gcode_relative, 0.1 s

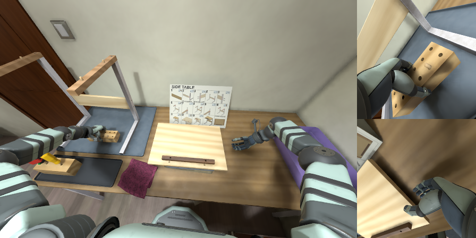R 546 -296 81, -2 95 -30, 0 -30 -95, 40, tips 13 13 104, 18 66 106, 4 65 105, -11 66 102. L 527 526 72, 1 0 -100, -100 -1 -1, 54, tips 13 -6 106, 18 -74 107, 3 -72 105, -10 -74 102. Base. Head 6 48. Camera 145 -4 719, 66 7 -75, 10 -100 -1

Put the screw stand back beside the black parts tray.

T1 G91 G1 X-0.4 Y0.3 Z0.1 A0.0 B0.0 C0.0 S39.7
T2 G91 G1 X-18.3 Y-4.2 Z1.1 A-0.2 B-0.1 C-0.2 S39.2
T2 M100 (ring) 0.0 4.1 -0.5
